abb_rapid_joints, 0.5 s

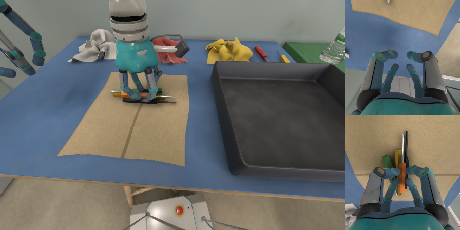R joints 79 14 -86 81 80 -75 -39, 408 20 33, -1 0 -100, -53 85 1, 22, tips 0 -16 122, 19 0 123, 0 19 123, -18 0 123. L joints 74 60 -77 115 -95 80 -65, 408 226 123, 0 0 -100, -70 -72 0, 29, tips 0 21 123, 21 0 123, 0 -21 123, -21 0 123. Torso joints 467. Base. Head -9 52. Camera 151 -11 253, 61 -9 -79, -15 -99 0
T_ROB_R: MoveAbsJ [79.0,14.3,-86.5,80.7,80.1,-75.0,-38.9], vmax, fine, tool0;
T_ROB_R: g_MoveTo 21.7;
T_ROB_R: Set_thumb [0.0,-16.5,121.6];
T_ROB_R: Set_index [18.8,0.0,123.0];
T_ROB_R: Set_middle [0.0,18.6,123.0];
T_ROB_R: Set_ring [-17.9,0.0,122.7];
T_ROB_L: MoveAbsJ [73.5,60.3,-76.9,114.6,-95.0,79.9,-64.5], vmax, fine, tool0;
T_ROB_L: g_MoveTo 28.8;
T_ROB_L: Set_thumb [0.0,21.2,122.9];
T_ROB_L: Set_index [21.4,0.0,123.3];
T_ROB_L: Set_middle [0.0,-21.0,123.4];
T_ROB_L: Set_ring [-21.2,0.0,123.1];
Set_torso [466.9];
Set_base [0.0,0.0,0.0];
Set_head [-8.6,51.7];

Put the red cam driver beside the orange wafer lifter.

T_ROB_R: MoveAbsJ [80.7,15.7,-84.8,82.9,81.5,-77.0,-38.3], vmax, fine, tool0;
T_ROB_R: g_MoveTo 37.4;
T_ROB_R: Set_thumb [0.0,-26.1,122.7];
T_ROB_R: Set_index [25.1,0.0,123.0];
T_ROB_R: Set_middle [0.0,25.4,123.0];
T_ROB_R: Set_ring [-26.0,0.0,122.7];
T_ROB_L: g_MoveTo 28.5;
T_ROB_L: Set_thumb [0.0,21.4,122.9];
T_ROB_L: Set_index [21.5,0.0,123.3];
T_ROB_L: Set_middle [0.0,-20.9,123.5];
T_ROB_L: Set_ring [-21.3,0.0,123.0];
Set_base [0.1,0.0,0.0];
